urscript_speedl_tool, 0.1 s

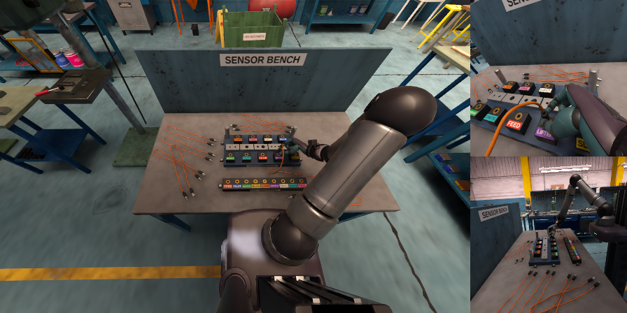R 238 667 463, -74 68 -1, -1 1 100, 3, tips 15 35 124, 16 60 125, 6 45 63, -11 43 56, -22 41 51. Base. Head 0 57. Camera 763, 0 84 54, 100 0 0

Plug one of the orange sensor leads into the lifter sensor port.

speedl(in_tool([-0.008, -0.002, 0.005, -0.07, 0.00, -0.07]), a=5)
rq_move(255)
set_thumb([0.000, 0.000, 0.000])
set_index([0.000, 0.000, 0.000])
set_middle([0.000, 0.000, 0.000])
set_ring([0.000, 0.000, 0.000])
set_little([0.000, 0.000, 0.000])
set_base([0.000, 0.000, 0.00])
set_head([0.00, 0.00])
